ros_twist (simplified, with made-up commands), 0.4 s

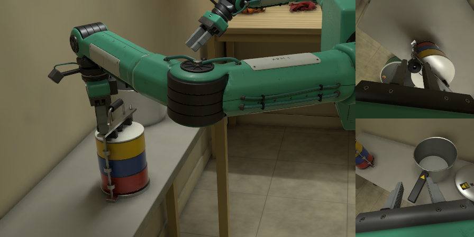R 526 -355 253, 69 33 -64, 42 -91 -1, 49. L 689 173 210, 0 -1 -100, 38 -93 1, 33. Base. Camera 328 1273 704, 15 -91 -39, -99 -13 -7

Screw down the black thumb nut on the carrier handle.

right_twist: {linear: {x: 0.000, y: 0.000, z: 0.000}, angular: {x: 0.00, y: 0.00, z: 0.00}}
right_gripper: {position: 0.049}
left_twist: {linear: {x: 0.000, y: 0.001, z: 0.001}, angular: {x: -0.02, y: 0.00, z: -0.69}}
left_gripper: {position: 0.022}
cmd_vel: {linear: {x: 0.000, y: 0.000}, angular: {z: 0.000}}
